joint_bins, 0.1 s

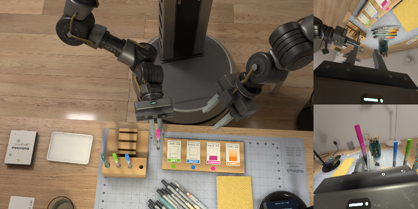R joints 13 32 -66 100 64 -19 -158, 558 -255 175, 100 -6 -1, -6 -100 0, 9. L joints 93 6 -106 87 -40 -1 98, 558 -108 278, 15 -55 -82, 97 26 0, 44. Torso joints 825. Camera 887 -320 1221, -39 7 -92, 20 98 -1

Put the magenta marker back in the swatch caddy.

128 127 133 124 132 125 127 0 128 128 128 128 128 128 128 101 128
